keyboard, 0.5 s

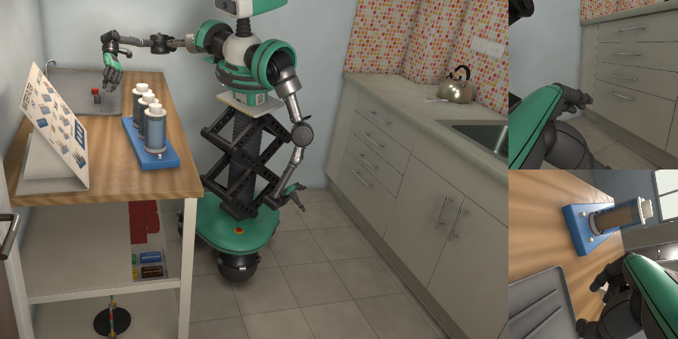R -539 588 1703, -30 87 -39, 72 -6 -69, 25, tips 15 19 125, 15 74 126, 6 43 75, -10 40 66, -22 39 59. L 358 1023 1698, 79 55 28, -3 48 -88, 96, tips 15 12 123, 21 -106 124, 4 -106 125, -13 -107 122, -28 -104 102. Base. Camera 1532, 6 47 88, 99 -12 0

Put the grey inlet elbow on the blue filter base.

R> a31 f8 w32 k4 q18 j3
